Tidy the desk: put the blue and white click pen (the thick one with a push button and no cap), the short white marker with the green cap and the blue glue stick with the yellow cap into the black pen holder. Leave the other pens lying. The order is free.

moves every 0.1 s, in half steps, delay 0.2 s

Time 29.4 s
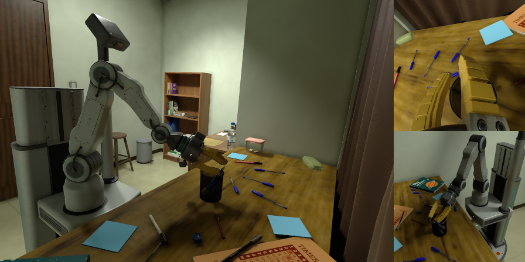C512 R525567435590544496489514402030e423493439

R468438498501500520540
R468434498501500532540
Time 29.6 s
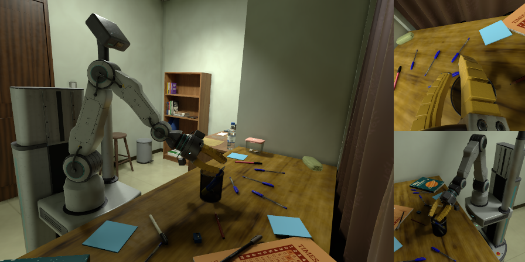C512 R523564435589545496489514402030e421493439

R469430499501500539540
R475436498502500542540
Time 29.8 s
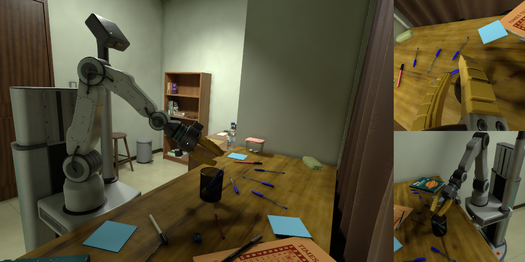C512 R520558435585553496487513402033e413491439

R479442499502500542540
R487454499501500532540
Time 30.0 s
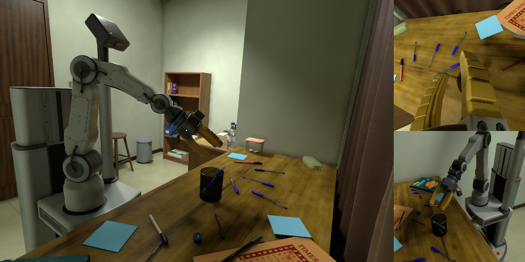C512 R517552435579561496486512402046e408490440

R492468497501500520538
R498484496501500510500
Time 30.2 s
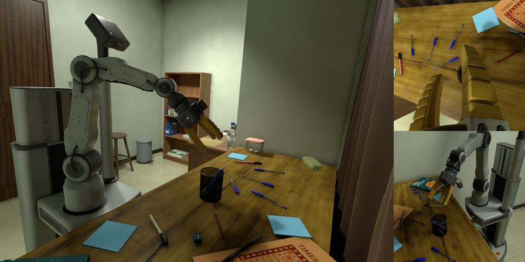C512 R515545435569573497484511402063e408490440

hold
hold
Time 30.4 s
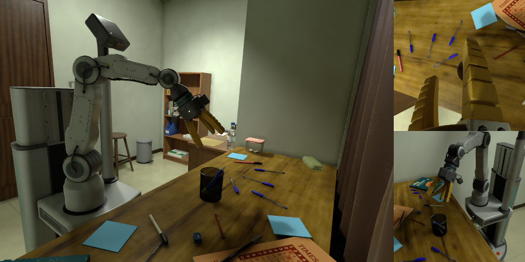C512 R514541435562578497483510402084e410490440

hold
hold
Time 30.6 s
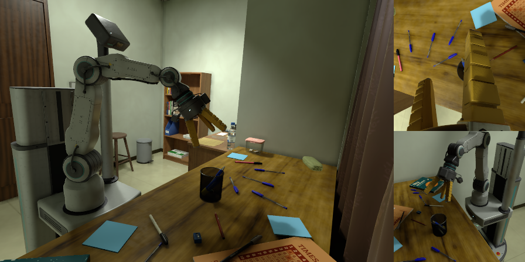C512 R514541435562579497483509402100e410490440

hold
hold
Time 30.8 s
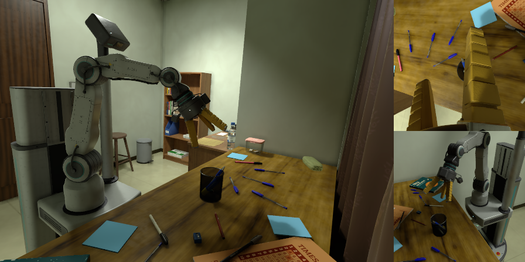C512 R514541435562579497483509402101e410490440

hold
hold
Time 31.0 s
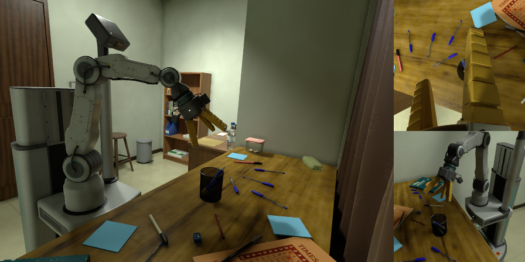C512 R514541435562579497483509402101e410490440

hold
hold
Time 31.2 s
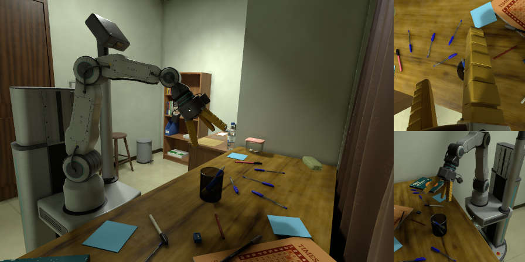C512 R514541435562579497483509402101e410490440

hold
hold
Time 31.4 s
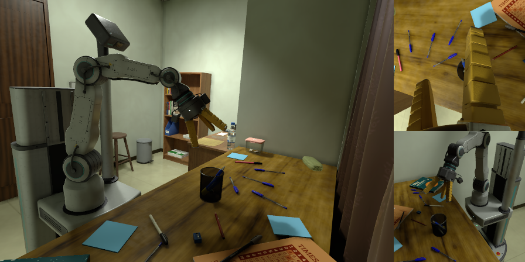C512 R514541435562579497483509402101e410490440

done
